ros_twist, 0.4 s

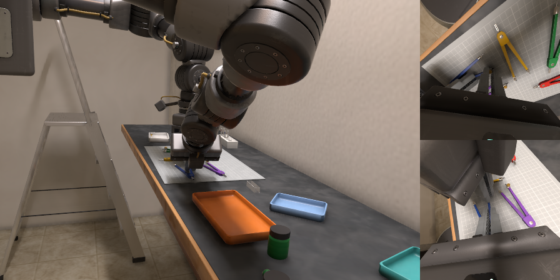R 473 -78 18, 26 70 -67, 94 -34 0, 5. L 490 -35 23, 0 0 -100, 83 56 0, 7. Base. Camera 105 -786 257, 50 84 -21, 87 -50 6

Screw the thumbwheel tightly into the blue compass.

right_twist: {linear: {x: 0.000, y: 0.000, z: 0.000}, angular: {x: 0.00, y: 0.00, z: 0.00}}
right_gripper: {position: 0.000}
left_twist: {linear: {x: 0.001, y: -0.001, z: 0.000}, angular: {x: -0.01, y: 0.01, z: -2.25}}
left_gripper: {position: 0.000}
cmd_vel: {linear: {x: 0.000, y: 0.000}, angular: {z: 0.000}}
